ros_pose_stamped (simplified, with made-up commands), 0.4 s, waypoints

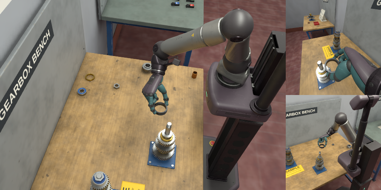R 360 225 303, -43 37 -82, 64 76 0, 36, tips 15 12 124, 15 80 125, 6 45 63, -10 43 56, -22 42 51. Base. Camera 389 967 1236, 4 -65 -76, -99 -14 6
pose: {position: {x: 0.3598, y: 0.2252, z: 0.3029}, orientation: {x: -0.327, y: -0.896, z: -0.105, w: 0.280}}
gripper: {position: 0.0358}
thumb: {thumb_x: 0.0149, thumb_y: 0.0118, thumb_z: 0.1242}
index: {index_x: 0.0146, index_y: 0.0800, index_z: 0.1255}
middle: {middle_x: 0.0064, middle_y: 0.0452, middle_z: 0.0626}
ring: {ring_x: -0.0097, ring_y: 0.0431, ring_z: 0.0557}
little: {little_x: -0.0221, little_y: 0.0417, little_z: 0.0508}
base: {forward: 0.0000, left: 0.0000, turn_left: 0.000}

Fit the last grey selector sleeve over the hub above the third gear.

pose: {position: {x: 0.3137, y: 0.2723, z: 0.2950}, orientation: {x: -0.363, y: -0.881, z: -0.117, w: 0.279}}
gripper: {position: 0.0207}
thumb: {thumb_x: 0.0159, thumb_y: 0.0275, thumb_z: 0.1223}
index: {index_x: 0.0169, index_y: 0.0647, index_z: 0.1233}
middle: {middle_x: 0.0064, middle_y: 0.0444, middle_z: 0.0631}
ring: {ring_x: -0.0098, ring_y: 0.0433, ring_z: 0.0556}
little: {little_x: -0.0217, little_y: 0.0417, little_z: 0.0508}
